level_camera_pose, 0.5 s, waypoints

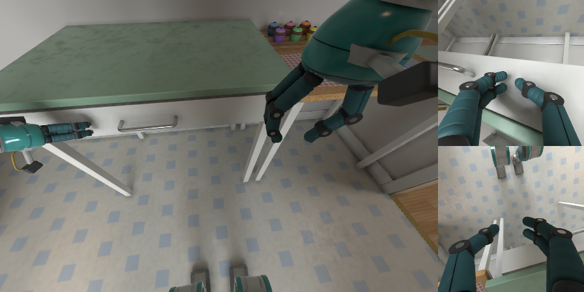R 119 171 151, -11 99 -3, -99 -10 8, 39, tips 0 -29 146, 12 27 147, -12 28 147. L -393 312 285, 31 60 74, -95 24 21, 12, tips 0 15 145, 12 -14 146, -12 -14 146. Base. Head -6 54. Camera 1033, 0 81 58, 100 0 0
R530543288489599497401490508039t500500500i500500500m500500500 L402578321531560574405524521012t500500500i500500500m500500500 B500500500 E500500

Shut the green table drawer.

R530543288489599497401490508040 L401578324531559574405523521015t500502501m500499500 E501500
